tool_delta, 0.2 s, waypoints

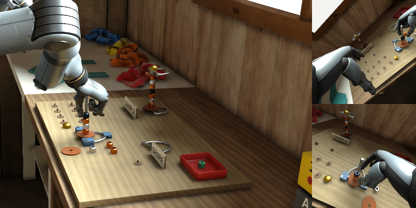R -162 520 1439, -18 94 29, 94 8 32, 15, tips 16 24 123, 25 67 125, 6 45 65, -13 42 58. L -341 390 1657, -1 100 0, -97 -1 -23, 96, tips 17 13 122, 29 -106 123, 6 -107 125, -18 -107 121. Base. Camera 630, 2 32 95, 100 -7 0

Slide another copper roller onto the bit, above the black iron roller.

R461514494500500500502t500499500i501503500m500499508r500499506 L501500500500500500500 B500500500
